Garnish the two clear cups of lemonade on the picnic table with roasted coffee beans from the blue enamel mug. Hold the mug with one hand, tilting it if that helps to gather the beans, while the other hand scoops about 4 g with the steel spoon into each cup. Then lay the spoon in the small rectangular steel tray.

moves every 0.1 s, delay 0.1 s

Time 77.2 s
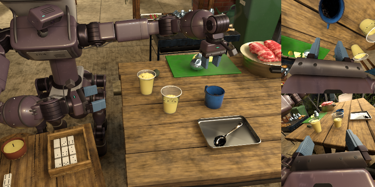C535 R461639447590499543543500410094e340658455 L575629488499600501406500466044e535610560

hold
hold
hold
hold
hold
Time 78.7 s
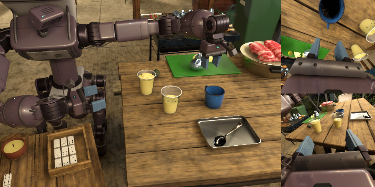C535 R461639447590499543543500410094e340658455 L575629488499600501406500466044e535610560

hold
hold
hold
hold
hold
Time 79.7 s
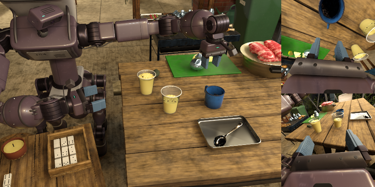C535 R461639447590499543543500410094e340658455 L575629488499600501406500466044e535610560

hold
hold
hold
hold
hold
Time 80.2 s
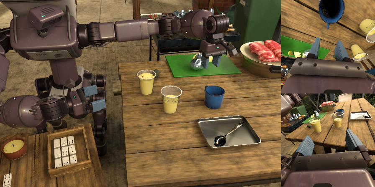C535 R461639447590499543543500410094e340658455 L575629488499600501406500466044e535610560

hold
hold
hold
hold
hold
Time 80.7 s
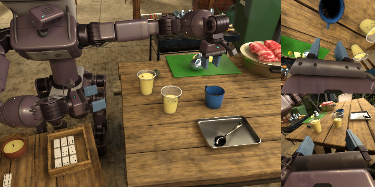C535 R461639447590499543543500410094e340658455 L575629488499600501406500466044e535610560

done
